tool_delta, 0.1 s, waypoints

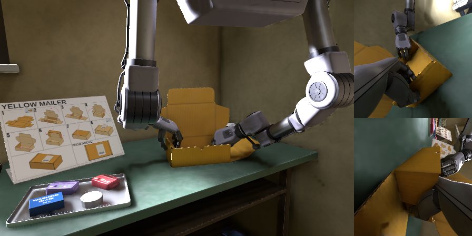R 182 319 985, -8 66 75, -99 6 -16, 0, tips 11 38 124, 21 50 125, 5 50 124, -11 50 121, -28 48 109. L -35 280 929, 2 96 29, -98 8 -17, 29, tips 15 -28 124, 23 -73 125, 5 -71 125, -13 -68 122, -33 -69 109. Base. Camera 1109, 0 17 99, 100 3 0

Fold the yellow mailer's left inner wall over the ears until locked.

R506500505498498499500t508532485i498481491m500494497r500498499l500498499 L501503505496490501495t500498500i500503500m500502500r500502500l501501500 B500500500
